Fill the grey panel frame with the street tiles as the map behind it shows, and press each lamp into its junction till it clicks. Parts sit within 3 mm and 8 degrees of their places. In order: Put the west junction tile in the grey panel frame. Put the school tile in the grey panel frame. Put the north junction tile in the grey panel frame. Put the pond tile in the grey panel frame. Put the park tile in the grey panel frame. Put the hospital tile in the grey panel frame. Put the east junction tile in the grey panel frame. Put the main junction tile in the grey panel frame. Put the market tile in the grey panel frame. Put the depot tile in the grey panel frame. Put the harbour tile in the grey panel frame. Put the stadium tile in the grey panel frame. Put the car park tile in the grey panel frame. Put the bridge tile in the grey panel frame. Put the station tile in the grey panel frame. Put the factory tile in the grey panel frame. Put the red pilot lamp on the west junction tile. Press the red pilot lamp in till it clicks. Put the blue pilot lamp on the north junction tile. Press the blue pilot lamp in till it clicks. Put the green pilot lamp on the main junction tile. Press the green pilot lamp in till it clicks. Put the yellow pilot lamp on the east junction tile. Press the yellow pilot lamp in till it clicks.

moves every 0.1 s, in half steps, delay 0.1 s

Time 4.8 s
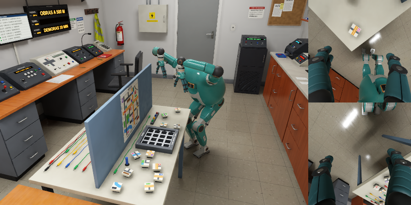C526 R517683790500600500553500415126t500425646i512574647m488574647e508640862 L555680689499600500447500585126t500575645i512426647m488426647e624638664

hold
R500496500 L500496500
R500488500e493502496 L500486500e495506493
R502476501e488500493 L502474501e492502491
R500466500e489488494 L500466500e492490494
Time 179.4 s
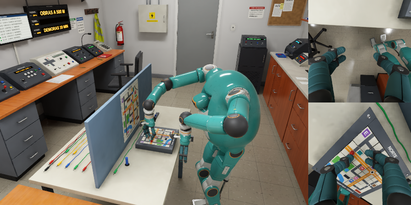C526 R490715560501600500442501581028t500476647i512521647m488521646e521649629 L538703494500600500529500596067t500543645i512458647m488458647e577621435

R517494631
R517500633t500503498
R517502631
R517502631
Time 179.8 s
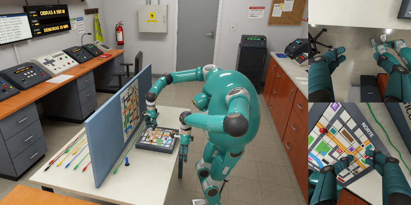C526 R493712586500600500442500581027t500477646i512521647m488521646e525646654 L538703494500600500529500596067t500543645i512458647m488458647e578620435

R517500633
R517500633
R517502633
R517502633
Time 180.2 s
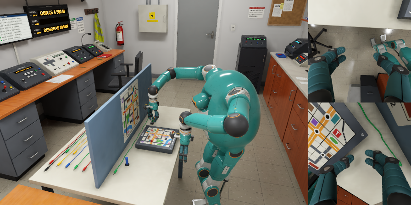C526 R497712614500600500442500581026t500478645i512521647m488521646e536642677 L538703494500600500529500596067t500543645i512458647m488458647e578620435

R515502633
R515504627500500500500
R513518603
R509532573
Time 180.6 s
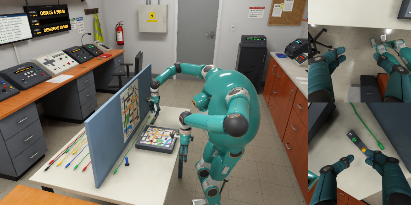C526 R501713643500600500442500581026t500478645i512521647m488521646e552636694 L538703494500600500529500596067t500543645i512458647m488458647e578620435

R503534538
R501524512
R500512500
hold
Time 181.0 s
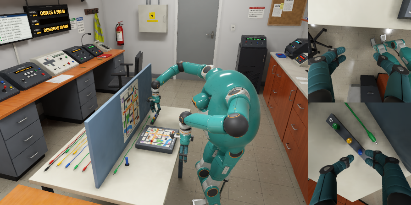C526 R502718653500600500442500581026t500478645i512521647m488521646e557636697 L538703494500600500529500596067t500543645i512458647m488458647e578620435

R500502500
hold
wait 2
R500510500t500505500i500495500m500496500
R500520500
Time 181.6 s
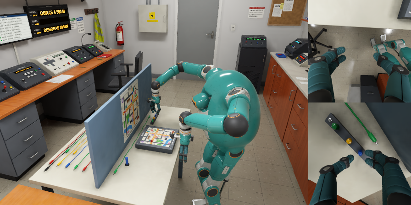C526 R502719653500600500442500581026t500478645i512521647m488521646e557636697 L538703494500600500529500596067t500543645i512458647m488458647e578620435

R502528500i500495500m500496500
R500526498t500505500i500495500m500496500
R500520498t500505500i500495500m500496500
R500512500t500505500i500495500m500496500
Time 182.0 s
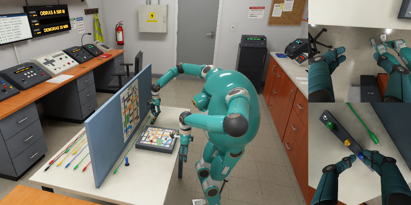C526 R502725652500600500442500581015t500484645i512515647m488516646e556639697 L538703494500600500529500596067t500543645i512458647m488458647e578620435

Rt500505500i500494500m500496500
R500502500t500505500i500495500m500496500
Rt500505500i500495500m500496500
Rt500499500i500500499m500496501
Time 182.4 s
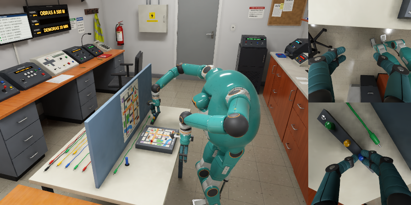C526 R502725652500600500442500581006t500489646i512511647m488512646e556639697 L538703494500600500529500596067t500543645i512458647m488458647e578620435

Ri500500499m500495500
Rm500494499
Rt500501500m500496500
Rt500506498i500497499m500498499
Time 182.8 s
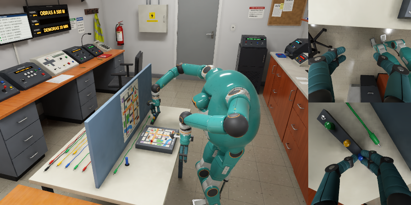C526 R502725653500600500442500581005t500488646i512511646m488509647e556639697 L538703494500600500529500596067t500543645i512458647m488458647e578620435

Rt500509496i500494498m500496498
Rt500511495i500492497m500494497
Rm500493497
hold
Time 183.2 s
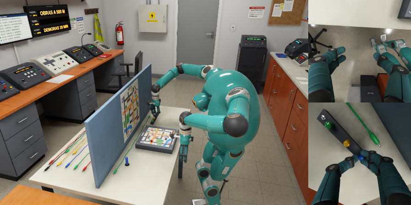C526 R502725652500600500442500581002t500490645i512510646m488509646e556640696 L538703494500600500529500596067t500543645i512458647m488458647e578620435

hold
hold
R500504500
R500508500
hold
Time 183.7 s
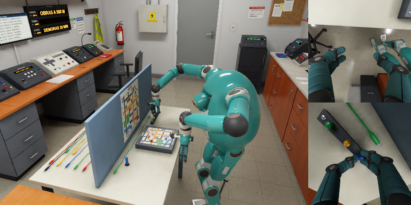C526 R502725652500600500442500581002t500490645i512510646m488508646e556640696 L538703494500600500529500596067t500543645i512458647m488458647e578620435

R500504500
R500490500
R500474500
R500452500
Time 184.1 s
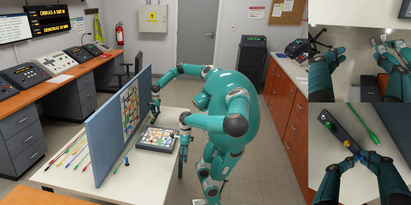C526 R502725652500600500442500581002t500490645i512510646m488508646e556639697 L538703494500600500529500596067t500543645i512458647m488458647e578621435

R498442494
R493442459
R485452423
R479474392
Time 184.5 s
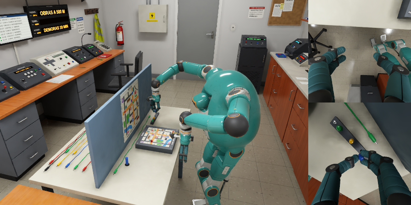C526 R501714649500600500442500581002t500490645i512510646m488508646e556635697 L538703494500600500529500596067t500543645i512458647m488458647e578620435

R476492380
R477500374
R475500374
R475500374
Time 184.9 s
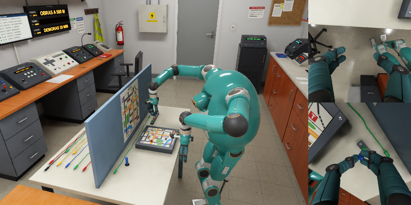C526 R497710625500600500442500581002t500490645i512510646m488508646e541640684 L538703494500600500529500596067t500543645i512458647m488458647e578620435

R477500374
R477500374
R476502378
R481512400
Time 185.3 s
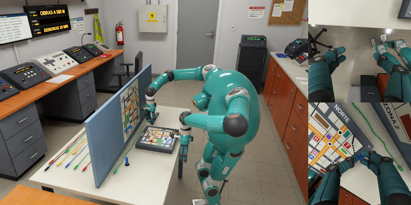C526 R491710598500600500442500581002t500490645i512510646m488508646e528645663 L538703494500600500529500596067t500543645i512458647m488458647e578620435

R487524431
R494526466
R499518490
R500510500
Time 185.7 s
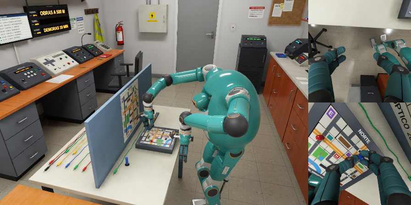C526 R488714582500600500442500581002t500490645i512510646m488508646e523648647 L538703494500600500529500596067t500543645i512458647m488458647e578620435

hold
hold
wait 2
R500502500
R502506500
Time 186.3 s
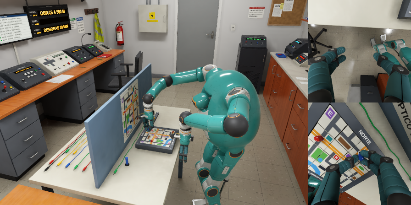C526 R488715582500600500442500581002t500490645i512510646m488508646e523649647 L538703494500600500529500596067t500543645i512458647m488458647e578620435

R502508500
R502508500
R500508500
R500506500
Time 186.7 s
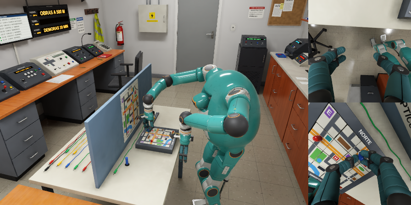C526 R489717582500600500442500581002t500490645i512510646m488508646e524649647 L538703494500600500529500596067t500543645i512458647m488458647e578620435

R500506500
hold
R500506500
R500506500
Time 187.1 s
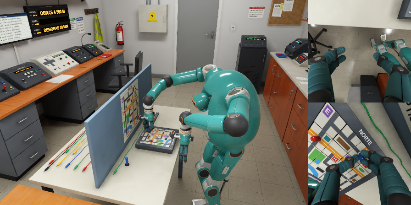C526 R489718582500600500442500581002t500490645i512510646m488508646e524650647 L538703494500600500529500596067t500543645i512458647m488458647e578620435

R500508500t500508497i500492497
R500508500
hold
hold
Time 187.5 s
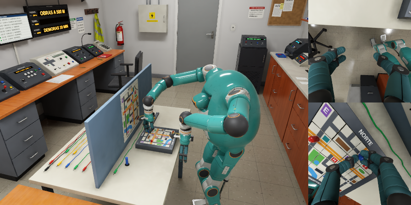C526 R489719581500600500442500581002t500490645i512510646m488508646e524651647 L538703494500600500529500596067t500543645i512458647m488458647e578620435

R500500500
hold
hold
Rt500504499i500496499m500497499
Rt500499500i500499500m500499500
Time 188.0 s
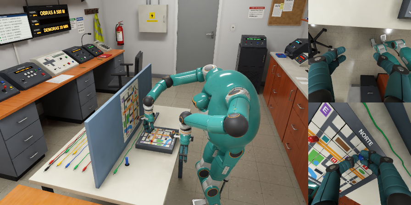C526 R489720581500600500442500581002t500490645i512509646m488508646e524651647 L538703494500600500529500596067t500543645i512458647m488458647e578620435

Rt500499500i500501500m500502500
Rt500497500i500503500m500503500
Rt500497500i500504500m500504500
Rt500492500i500508500m500509500
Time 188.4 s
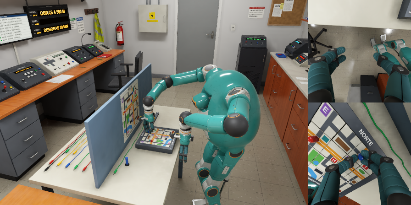C526 R489720581500600500442500581005t500488645i512511647m488510646e524651647 L538703494500600500529500596067t500543645i512458647m488458647e578620435

Ri500509500m500509500
Ri500505500m500507500
Rm500503500
hold
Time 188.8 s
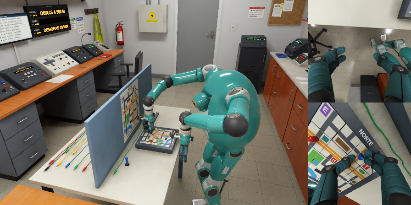C526 R489720582500600500442500581021t500481645i512519647m488518646e524651647 L538703494500600500529500596067t500543645i512458647m488458647e578620435

R500490502
R498474502
R491470509
R484484523
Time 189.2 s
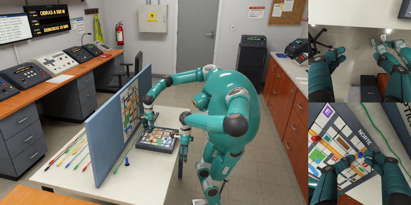C526 R488716582500600500442500581022t500480645i512519647m488519647e524650648 L538703494500600500529500596067t500543645i512458647m488458647e578620435

R482502527
R489514517
R496522506
R500526502
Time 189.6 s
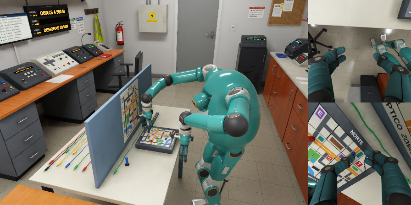C526 R485716586500600499442500581022t500480645i512519647m488519647e524649650 L538703494500600500529500596067t500543645i512458647m488458647e578620435

R500530502
hold
Rt500498502
Rt500497503
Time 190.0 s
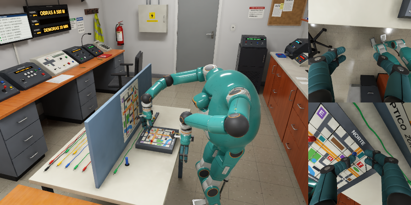C526 R486717585500600498441502581020t500482643i512519647m488519647e524649649 L539703494500600500529500596067t500543645i512458647m488458647e578621435

hold
R497510510t500494504i500502500m500502500
R497488512t500493504
R505476536t500493503
R517474577t500497501
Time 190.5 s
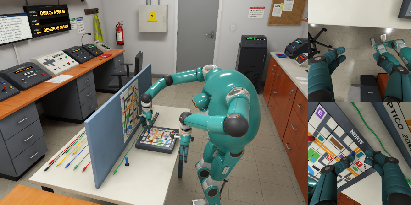C526 R485716586501600499442501581026t500478646i512520647m488520647e524649651 L538703494500600500529500596067t500543645i512458647m488458647e578621435

R526486612t500501499
R530498622t500503498
R530500622
R528500620
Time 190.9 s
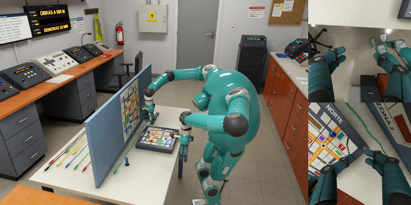C526 R490713607499600500442500581028t500476647i512521647m488521647e531645669 L538702494500600500529500596067t500543645i512458647m488458647e578620435

R525510604
R517530575
R509538543
R503530516
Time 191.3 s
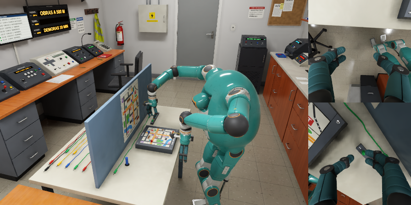C526 R495715629500600500442500581026t500478646i512521647m488521647e543642685 L538702494500600500529500596067t500543645i512458647m488458647e578620435

R500516504
hold
hold
hold
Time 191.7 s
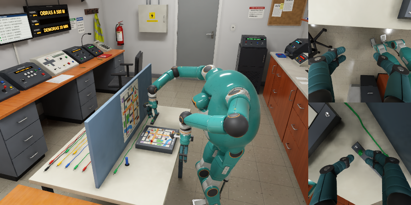C526 R496719631500600500442500581026t500478646i512521647m488521647e544643686 L538703494500600500529500596067t500543645i512458647m488458647e578620435

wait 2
R500510498t500505500i500495500m500495500
R500520498
R500528500t500505500i500495500m500495500
R500526500t500505500i500495500m500495500
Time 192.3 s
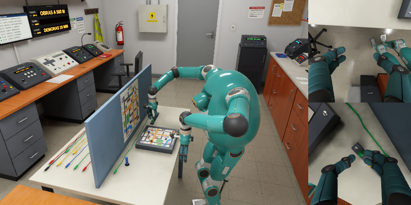C526 R496722631500600500442500581019t500482646i512517647m488517647e544644685 L538703494500600500529500596067t500543645i512458647m488458647e578620435

R500518500t500505500i500495500m500495500
R500510500t500505500i500495500m500495500
Rt500505500i500495500m500495500
R500502500t500505500i500495500m500495500
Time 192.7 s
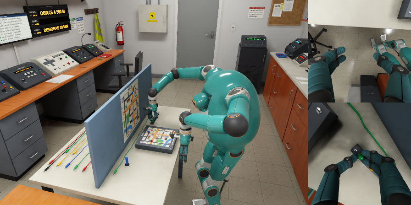C526 R496725631500600500442500581008t500487646i512512647m488512647e544647685 L538703494500600500529500596067t500543645i512458647m488458647e578620435

Rt500501500i500495500m500495500
Rt500502499i500498499m500498499
Rt500506497i500496498m500497498
Rt500510495i500494497m500495497
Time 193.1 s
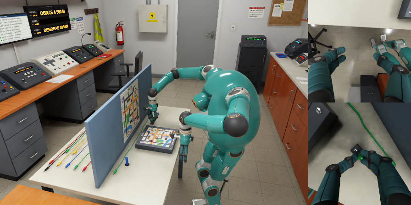C526 R495725631500600500442500581005t500488646i512510647m488509647e544647685 L538703494500600500529500596067t500543645i512458647m488458647e578620435

R500502500t500511495i500493497m500494497
hold
Ri500492497m500494498
Rt500508497
hold
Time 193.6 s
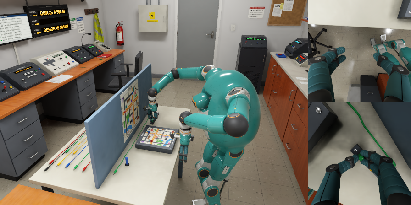C526 R495725631500600500442500581002t500490645i512510647m488509646e544647685 L538703494500600500529500596067t500543645i512458647m488458647e578620435

R500504500
hold
hold
R500502500
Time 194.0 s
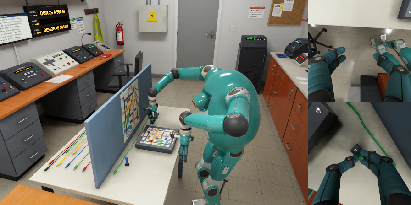C526 R495725631500600500442500581002t500490645i512510646m488509646e544647685 L538703494500600500529500596067t500543645i512458647m488458647e578620435

R500490500
R500474500
R500456500
R500446494
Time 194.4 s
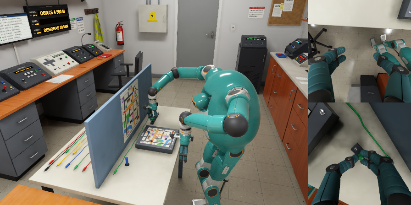C526 R495722631500600500442500581002t500490645i512510647m488509646e544645685 L538703494500600500529500596067t500543645i512458647m488458647e578620435

R504446464
R507452428
R509470398
R510490384
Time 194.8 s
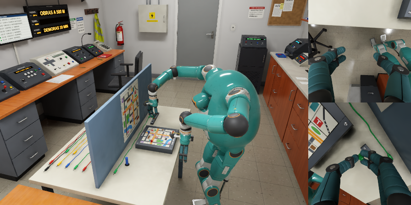C526 R496711621500600500442500581002t500490645i512510647m488509646e541642683 L538703494500600500529500596067t500543645i512458647m488458647e578620435

R512500381
R512502381
R512502381
R512502385
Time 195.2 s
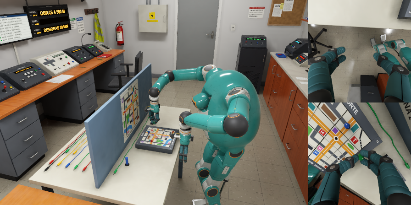C526 R499711595500600500442500581002t500490645i512510647m488509646e530646666 L538703494500600500529500596067t500543645i512458647m488458647e578620435

R510514410
R506528444
R502528474
R501518492
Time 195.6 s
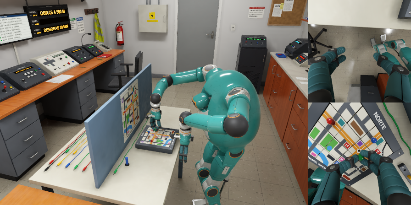C526 R501714578500600500442500581002t500490645i512510647m488509646e524649650 L538703494500600500529500596067t500543645i512458647m488458647e578620435

R500510500
R500504502
hold
hold
hold
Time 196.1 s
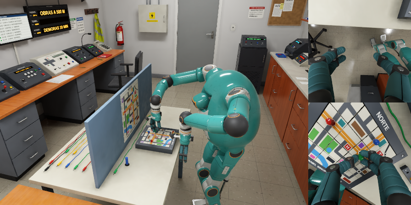C526 R501716578500600500442500581002t500490645i512510647m488509646e524651649 L538703494500600500529500596067t500543645i512458647m488458647e578620435

R500502500
R500504500
R500508500
R500508502
R500508500
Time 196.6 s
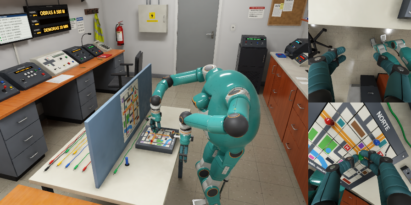C526 R501717578500600500442500581002t500490645i512510647m488509646e525651649 L538703494500600500529500596067t500543645i512458647m488458647e578620435

R500506500
R502504500
R500504500
R500506500
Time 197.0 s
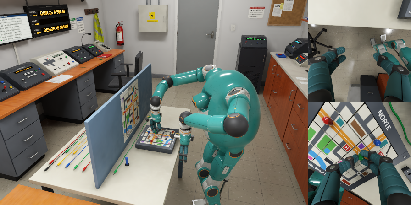C526 R501718578500600500442500581002t500490645i512510647m488509646e525652649 L538703494500600500529500596067t500543645i512458647m488458647e578620435

R500508500
R500508500
R500506500
R500506500
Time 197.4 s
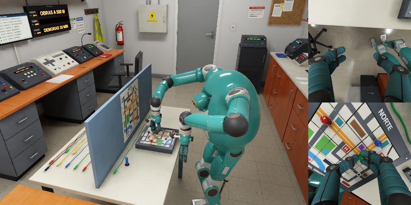C526 R501720578500600500442500581002t500490645i512509647m488508646e525653649 L538703494500600500529500596067t500543645i512458647m488458647e578620435

hold
R500500500
hold
hold
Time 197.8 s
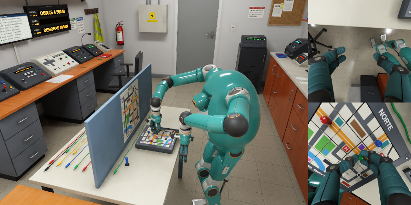C526 R501720578500600500442500581002t500490645i512509646m488508646e525653649 L538703494500600500529500596067t500543645i512458647m488458647e578620435

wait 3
Rt500507497i500493497m500496498
Rt500503499i500497499m500498499
Rt500499500i500501500m500501500
Rt500498500i500502500m500502500
Rt500497500i500503500m500503500
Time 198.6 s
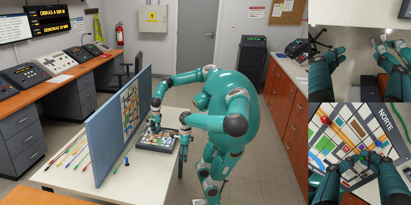C526 R501720578500600500442500581003t500489645i512510647m488509646e525653649 L538703494500600500529500596067t500543645i512458647m488458647e578620435

Rt500496500i500504500m500504500
Rt500492500i500509500m500509500
Rm500509500
Ri500505500m500506500
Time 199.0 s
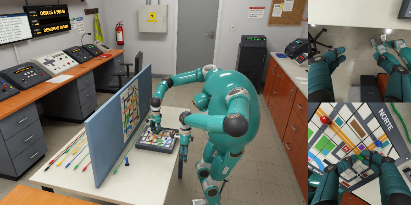C526 R501720578500600500442500581012t500485645i512514647m488513646e525653649 L538703494500600500529500596067t500543645i512458647m488458647e578620435

hold
R500498500
R500486502
R498470504
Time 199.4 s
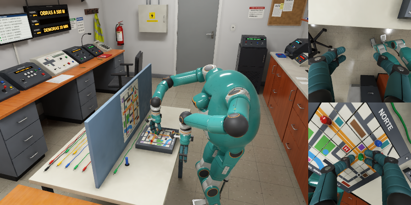C526 R501720578500600500442500581022t500480645i512519647m488519646e525653649 L538703494500600500529500596067t500543645i512458647m488458647e578620435

R489472513
R480488527
R480506527
R491518513500500498500
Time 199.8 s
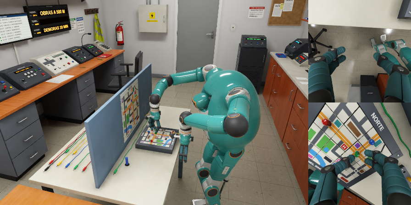C526 R499715581500600500442500581022t500480645i512519647m488519646e525650651 L538703494500600500529500596067t500543645i512458647m488458647e578620435

R498524504
R500530504
R500530504
R498528506t500499502
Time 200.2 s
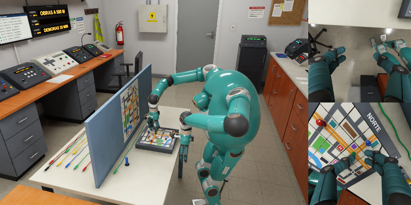C526 R498717582501600499441502581021t500481644i512519647m488519646e525650652 L539703494500600500529500596067t500543645i512458647m488458647e578620435

Rt500497503
hold
R495524510t500494504i500502500m500502500
R497506512t500493504
